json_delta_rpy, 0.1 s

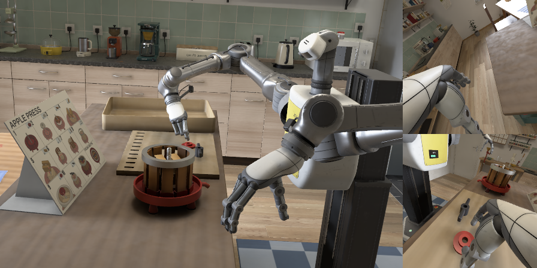R 454 -354 64, -36 0 -93, 0 100 0, 33, tips 14 16 125, 16 85 126, 7 47 80, -11 44 71. L 343 575 212, 0 0 -100, -94 -34 0, 104, tips 9 10 133, 25 -112 135, 6 -113 135, -11 -113 131. Camera 507 1340 625, -6 -95 -31, -100 4 6

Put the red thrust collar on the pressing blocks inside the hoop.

{"right": {"position": {"x": -0.6, "y": -0.1, "z": -6.6}}}
